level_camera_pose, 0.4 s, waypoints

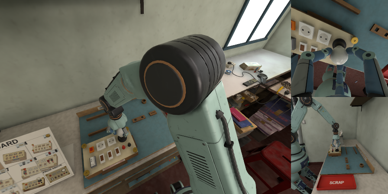R -140 586 323, -1 100 0, 95 0 32, 42, tips 0 -30 146, 25 13 146, -24 15 146. Base. Camera 732, 0 70 71, 100 0 0
R465647331499600500595500532042t500500500i500500500m500500500 B500500500

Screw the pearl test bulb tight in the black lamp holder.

R465647331499600501599500514028t500507498i490496497m508493497
